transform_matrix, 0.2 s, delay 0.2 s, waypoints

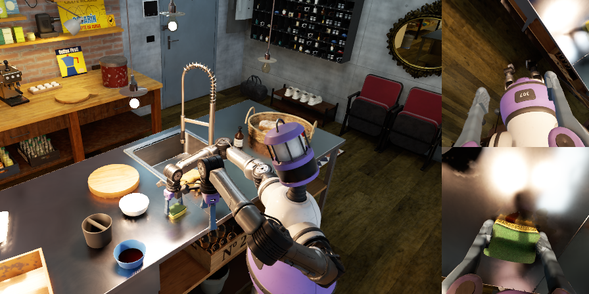R 426 -440 23, 0 0 -100, -86 -51 0, 74. L 377 -2 341, 0 0 -100, 0 -100 0, 100. Camera 650 917 1190, -27 -82 -51, -96 28 5
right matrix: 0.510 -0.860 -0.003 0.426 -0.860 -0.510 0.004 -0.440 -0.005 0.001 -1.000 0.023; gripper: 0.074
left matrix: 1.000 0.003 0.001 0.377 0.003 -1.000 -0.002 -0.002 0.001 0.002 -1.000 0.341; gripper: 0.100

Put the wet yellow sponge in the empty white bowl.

right matrix: 0.511 -0.860 0.000 0.453 -0.860 -0.511 -0.003 -0.484 0.003 0.002 -1.000 0.023; gripper: 0.073
left matrix: 1.000 0.003 0.000 0.377 0.003 -1.000 -0.002 -0.002 0.000 0.002 -1.000 0.341
